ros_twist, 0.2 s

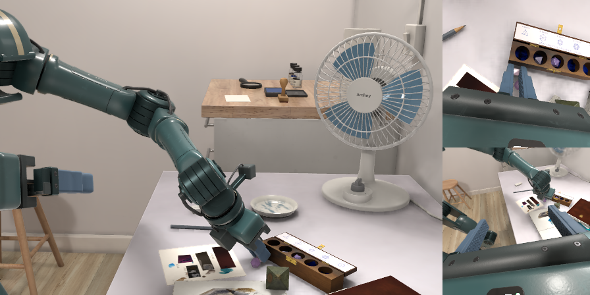R 472 -30 256, -26 90 -36, 92 34 18, 110. L 545 375 19, 22 57 -79, 94 -35 1, 11. Camera 898 -339 442, -50 82 -27, 85 52 1

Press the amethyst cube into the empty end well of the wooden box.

right_twist: {linear: {x: 0.000, y: 0.000, z: 0.000}, angular: {x: 0.00, y: 0.00, z: 0.00}}
right_gripper: {position: 0.110}
left_twist: {linear: {x: -0.001, y: -0.002, z: 0.091}, angular: {x: 0.00, y: 0.00, z: -0.23}}
left_gripper: {position: 0.007}
